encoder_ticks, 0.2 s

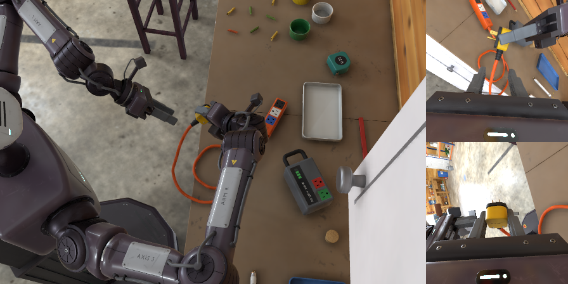R joints -53 127 54 102 -28 54 -33, 494 -94 1079, -10 79 -61, 30 -56 -78, 36. L joints 118 43 -94 136 -49 -12 1, 417 -44 1094, 48 -61 -63, -28 -79 55, 42. Torso joints 684. Camera 217 -558 2073, 22 35 -91, 78 -62 -5
1443,3489,2659,3213,1733,2658,1676,36,3389,2538,978,3594,1487,1915,2060,42,684

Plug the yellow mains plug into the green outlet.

1509,3431,2641,3295,1705,2507,1840,0,3411,2533,996,3599,1466,1931,2090,42,684
